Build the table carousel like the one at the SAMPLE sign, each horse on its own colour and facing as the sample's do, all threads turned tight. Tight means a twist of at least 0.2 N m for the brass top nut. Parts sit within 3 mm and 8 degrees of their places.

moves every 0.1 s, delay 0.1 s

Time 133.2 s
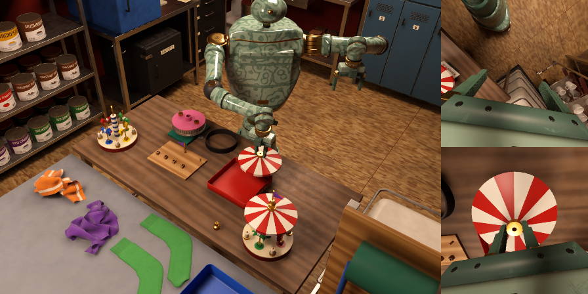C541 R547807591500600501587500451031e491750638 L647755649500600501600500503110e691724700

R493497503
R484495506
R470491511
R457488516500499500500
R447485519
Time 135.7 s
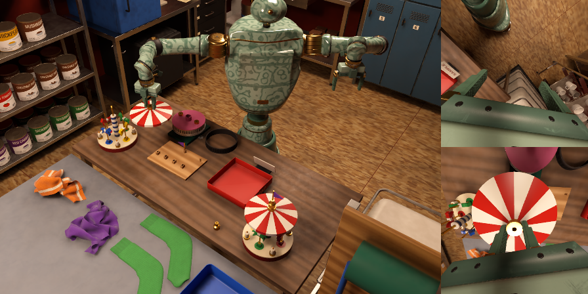C541 R415773635500600501594500467031e417731707 L647755649500600501600500503110e691724700

R460496515
R472499510
R484502505500500501500
R493502502
hold
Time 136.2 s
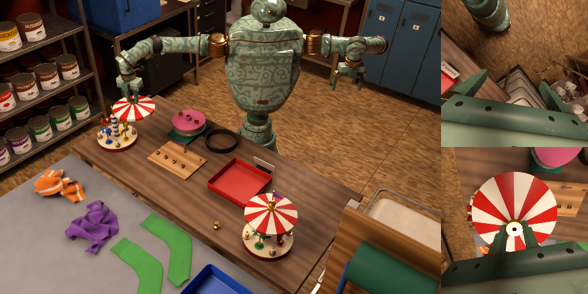C541 R396771642500600501595500468031e416730710 L647755649500600501600500503110e691724700

hold
hold
R496499502
R490499504
R480499507
R472500511
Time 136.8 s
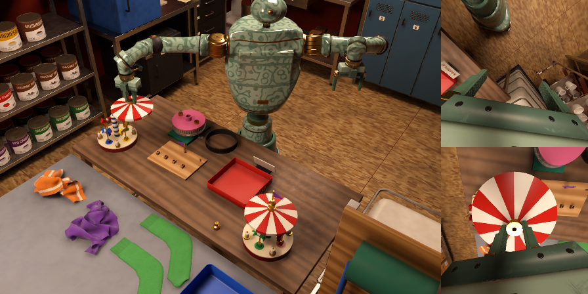C541 R394772642500600501595500468031e416730710 L647755649500600501600500503110e691724700

R465500513
R462500514
R464500513
R468499512
R474499510
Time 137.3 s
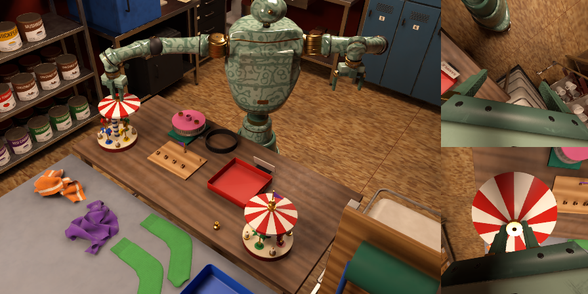C541 R376772649501600501595500468031e417730707 L647755649500600501600500503110e691724700

R479499508
R486499505
R492499503
R496499501
R499499501
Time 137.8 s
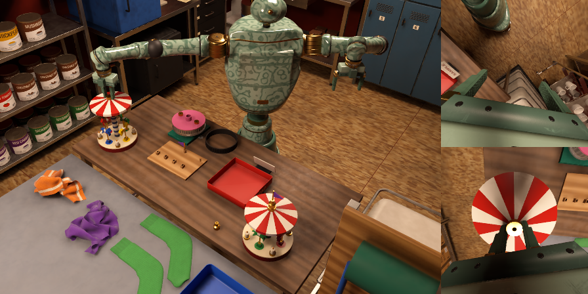C541 R366772652500600501595500468031e417731701 L647755649500600501600500503110e691724700

hold
hold
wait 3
R500498500
hold
hold
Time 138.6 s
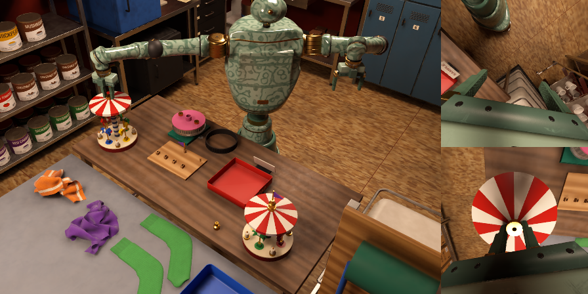C541 R366772652500600501595501468031e417731701 L647755649500600501600500503110e691724700

hold
R500500501
R500502501
R500504501
R500505501
R500505501
R501505501
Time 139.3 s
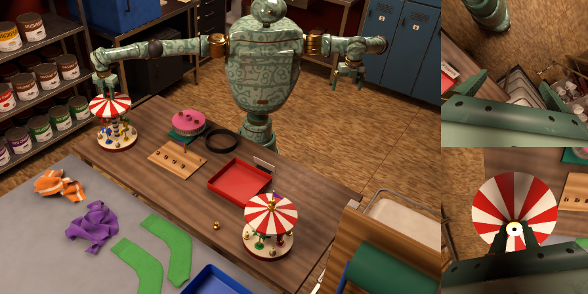C541 R366774652500600501595500468031e417731702 L647755649500600501600500503110e691724700

R500507500
R499499499
R499497500
hold
hold
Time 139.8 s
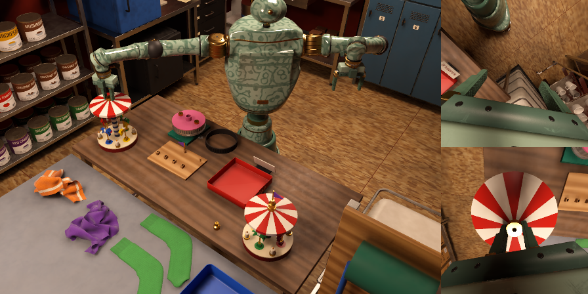C541 R366774652500600501595500468029e417731701 L646755649500600501600500503110e691724700

hold
R500499500
hold
R501500500
R501502500
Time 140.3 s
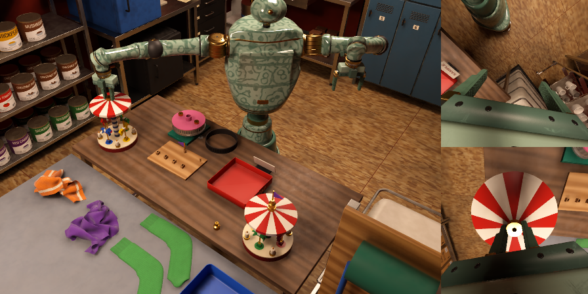C541 R366774652500600501595501468029e417731702 L647755649500600501600500503110e691724700

R500504500
R500505500
R500505500
R500505501
R500505500
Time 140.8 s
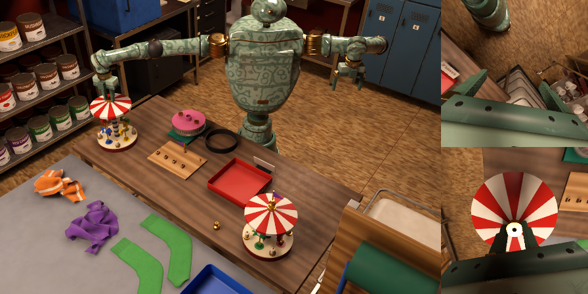C541 R366776652500600501595501468029e417731702 L647755649500600501600500503110e691724700

R500504500
hold
R499500500
hold
R500500500
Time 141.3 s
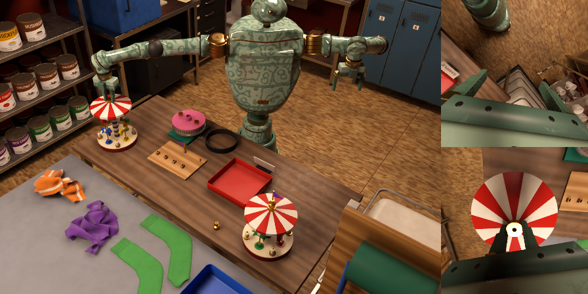C541 R366777652500600501595500468029e417731702 L647755649500600501600500503110e691724700

hold
hold
hold
hold
R501499500
hold
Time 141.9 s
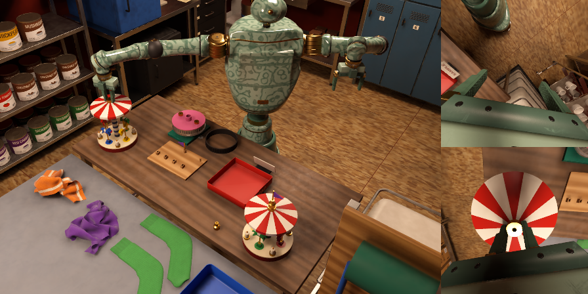C541 R366777652500600501595500468029e417731702 L647755649500600501600500503110e691724700

R501500501
hold
R500500500
R498500500
hold
